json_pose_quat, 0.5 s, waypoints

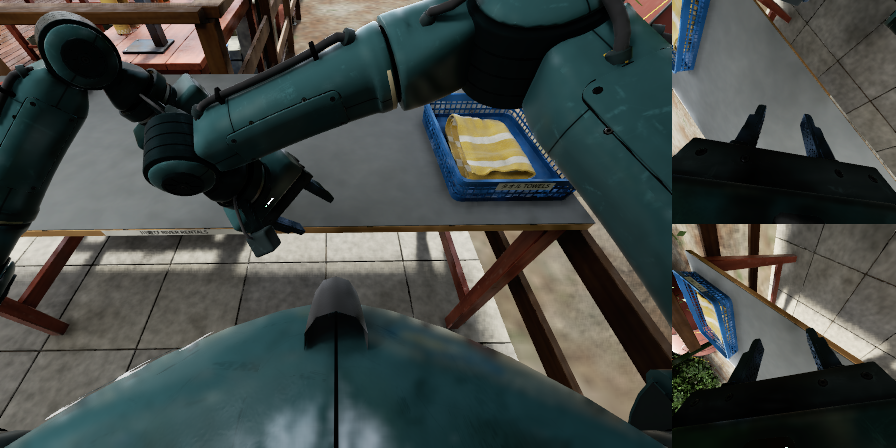R 387 40 908, 34 -51 -79, -43 66 -61, 60. L 476 178 945, 27 -42 -86, -47 73 -50, 49. Base. Head 0 52. Camera 102 1 1239, 62 0 -79, 0 -100 0
{"right": {"position": [0.387, 0.040, 0.908], "rotation": [0.094, -0.272, 0.906, -0.311], "gripper": 0.060}, "left": {"position": [0.476, 0.178, 0.945], "rotation": [0.074, -0.273, 0.926, -0.251], "gripper": 0.049}, "base": [0.000, 0.000, 0.000], "head": [0.000, 0.907]}

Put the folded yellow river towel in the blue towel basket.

{"right": {"position": [0.389, 0.040, 0.907], "rotation": [0.093, -0.272, 0.906, -0.310]}, "left": {"position": [0.478, 0.178, 0.944], "rotation": [0.073, -0.273, 0.926, -0.249]}, "base": [-0.007, 0.000, 0.015]}
